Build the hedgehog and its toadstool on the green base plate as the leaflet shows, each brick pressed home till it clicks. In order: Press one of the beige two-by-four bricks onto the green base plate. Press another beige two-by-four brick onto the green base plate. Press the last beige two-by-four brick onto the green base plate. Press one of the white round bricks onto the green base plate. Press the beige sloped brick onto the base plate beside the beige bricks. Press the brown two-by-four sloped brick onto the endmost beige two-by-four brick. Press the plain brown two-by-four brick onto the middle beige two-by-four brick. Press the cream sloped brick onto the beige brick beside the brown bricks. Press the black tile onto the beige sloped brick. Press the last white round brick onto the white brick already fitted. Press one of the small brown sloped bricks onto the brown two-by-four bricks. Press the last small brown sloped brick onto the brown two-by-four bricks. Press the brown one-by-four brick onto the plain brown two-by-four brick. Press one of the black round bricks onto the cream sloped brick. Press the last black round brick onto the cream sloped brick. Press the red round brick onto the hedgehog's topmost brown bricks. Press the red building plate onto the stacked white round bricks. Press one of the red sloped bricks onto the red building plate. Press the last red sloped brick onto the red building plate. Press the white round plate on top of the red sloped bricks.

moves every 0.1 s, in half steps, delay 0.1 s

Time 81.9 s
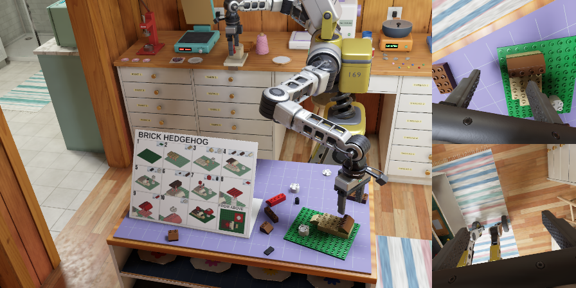C532 R503694767500600500526500597110e571650788 L580729514500600500416500445071e527659560

L531508559501562498500e497496503
L531508559500562500500e499500502
L531508559500564500500
L531510556500564500500
L529514555500562500503
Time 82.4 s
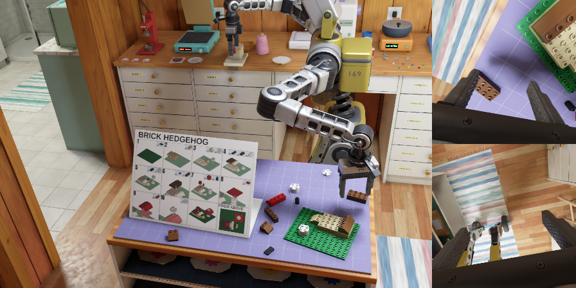C532 R503694767500600500526500597110e571649788 L589731530500600500400500502074e526659561

L525520548501556498500
L520526538501548498500
L511524520502534501500
L505518507502520501500
L500510503500510500500
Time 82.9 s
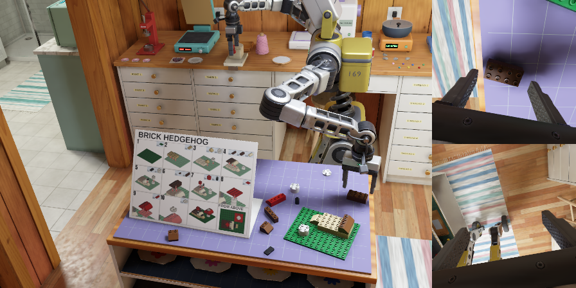C532 R503694767500600500526500597110e571649788 L594736541500600500412500547077e528659559

hold
hold
hold
L501506498
L501514498
